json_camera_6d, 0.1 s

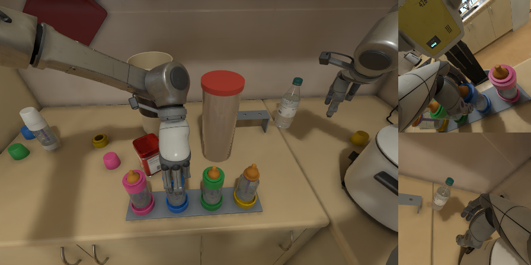R 384 -76 562, 0 74 68, 53 -57 63, 46, tips 13 19 134, 26 82 135, 7 82 135, -11 44 71. L -65 112 486, 0 74 67, -17 -66 73, 49, tips 13 -18 134, 25 -83 135, 7 -83 135, -11 -43 70. Base. Head -13 42. Camera 545, 0 -74 -67
{"right": {"position": [0.384, -0.076, 0.562], "rotation": [-0.847, -0.361, 0.391, 0.532, -0.571, 0.625], "gripper": 0.046, "thumb": [0.013, 0.019, 0.134], "index": [0.026, 0.082, 0.135], "middle": [0.007, 0.082, 0.135], "ring": [-0.011, 0.044, 0.071]}, "left": {"position": [-0.065, 0.112, 0.486], "rotation": [-0.986, 0.112, -0.124, -0.167, -0.662, 0.731], "gripper": 0.049, "thumb": [0.013, -0.018, 0.134], "index": [0.025, -0.083, 0.135], "middle": [0.007, -0.083, 0.135], "ring": [-0.011, -0.043, 0.070]}, "base": [0.000, 0.000, 0.000], "head": [-0.227, 0.734]}

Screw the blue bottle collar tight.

{"right": {"position": [0.384, -0.076, 0.563], "rotation": [-0.847, -0.361, 0.391, 0.532, -0.571, 0.625], "gripper": 0.046, "thumb": [0.014, 0.019, 0.134], "index": [0.026, 0.082, 0.135], "middle": [0.007, 0.082, 0.135], "ring": [-0.011, 0.044, 0.071]}, "left": {"position": [-0.065, 0.116, 0.490], "rotation": [-0.996, 0.060, -0.069, -0.091, -0.668, 0.739], "gripper": 0.033, "thumb": [0.016, -0.052, 0.125], "index": [0.024, -0.066, 0.132], "middle": [0.006, -0.067, 0.131], "ring": [-0.011, -0.043, 0.067]}, "base": [0.000, 0.000, 0.000], "head": [-0.225, 0.734]}
